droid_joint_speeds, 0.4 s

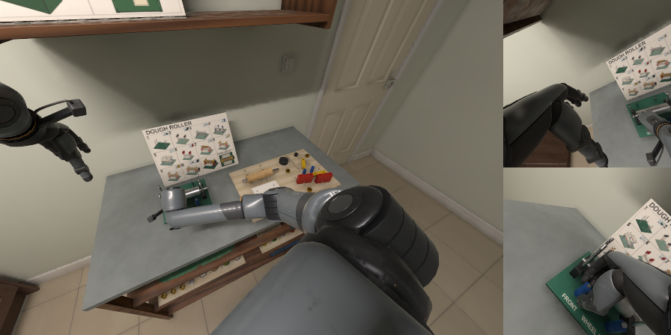R joints 35 23 -57 78 6 -60 68, 636 -61 49, 4 -1 -100, 100 -5 4, 23, tips 17 27 124, 25 66 124, 6 66 124, -13 40 66. L joints 92 57 -67 92 -107 79 -124, 604 58 430, 0 0 -100, -100 0 0, 96, tips 17 13 122, 29 -106 123, 6 -107 125, -18 -107 121. Torso joints 756. Base. Head -41 45. Camera 111 -53 713, 53 -46 -71, -66 -75 0

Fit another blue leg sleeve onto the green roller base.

[0.08, 0.15, 0.15, 0.44, 0.19, -0.38, -0.14, 0.68, 0.000, -0.005, 0.000, 0.000, 0.005, 0.000, 0.000, 0.002, 0.001, 0.000, 0.000, 0.000, 0.00, 0.00, 0.00, 0.00, 0.00, 0.00, 0.00, 0.00, 0.000, 0.000, 0.000, 0.000, 0.000, 0.000, 0.000, 0.000, 0.000, 0.000, 0.000, 0.000, 0.000, 0.000, 0.000, 0.000, 0.00, 0.00]
